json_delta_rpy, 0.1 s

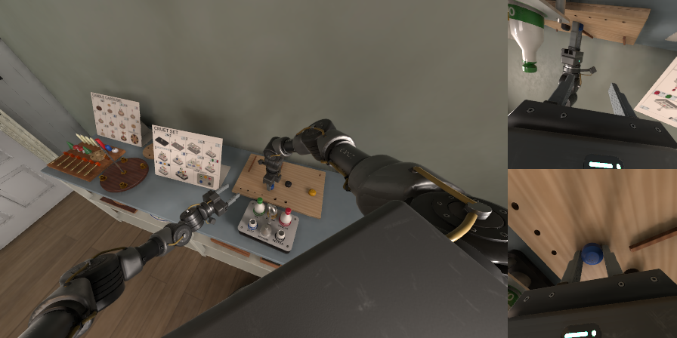R 564 -363 28, 0 0 -100, 51 -86 0, 36. L 554 -138 144, 35 -93 -14, 94 35 0, 64. Base. Camera 119 -35 815, 58 -29 -76, -45 -89 0

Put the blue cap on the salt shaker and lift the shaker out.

{"right": {"position": {"x": 0.1, "y": -0.1, "z": 3.4}, "grip": 0.00}}
